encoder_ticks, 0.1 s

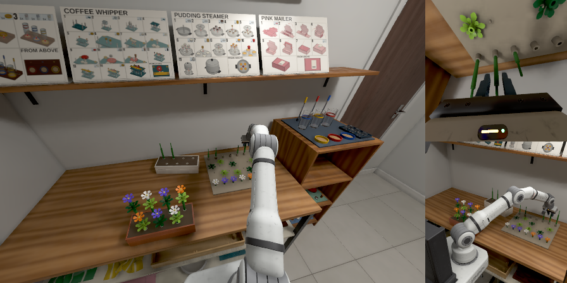R joints 24 62 53 11 36 -22, 829 -315 127, 49 -9 -87, 16 99 -1, 26. Torso joints 536. Base. Camera 10 131 765, 81 -18 -56, -21 -98 0
2322,2750,2654,2176,2460,1796,26,536,0,0,2048

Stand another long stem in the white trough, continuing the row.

2319,2786,2588,2167,2488,1809,26,536,0,0,2048
